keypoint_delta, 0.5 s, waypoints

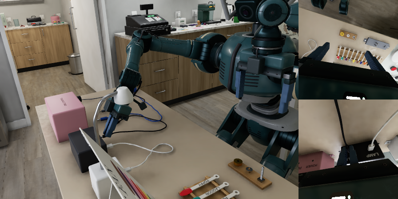R -172 434 737, -44 87 -25, 49 0 -87, 9. L 263 253 552, 0 100 0, 54 0 -84, 110. Base. Camera 484, -2 39 92, 100 6 0

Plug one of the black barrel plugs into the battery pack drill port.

R482498490506500491498500507 L500500500 B500500500
